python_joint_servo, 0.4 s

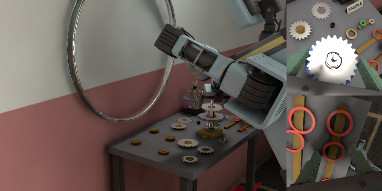R joints 119 81 -112 140 71 -74 -53, 318 -327 23, 0 1 -100, -90 -43 0, 56. L joints 144 1 -114 121 -125 53 -88, 409 -114 138, 45 -42 -79, -71 -70 -3, 94. Torso joints 344. Base. Camera -356 1330 620, 60 -76 -26, -79 -62 -1
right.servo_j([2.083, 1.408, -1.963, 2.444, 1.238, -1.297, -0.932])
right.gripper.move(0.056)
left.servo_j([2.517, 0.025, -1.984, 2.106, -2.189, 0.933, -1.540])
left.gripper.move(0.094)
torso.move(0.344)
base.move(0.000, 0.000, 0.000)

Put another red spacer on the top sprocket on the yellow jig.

right.servo_j([2.073, 1.396, -1.967, 2.439, 1.221, -1.296, -0.920])
right.gripper.move(0.030)
left.servo_j([2.494, 0.019, -1.997, 2.104, -2.226, 0.940, -1.522])
left.gripper.move(0.082)
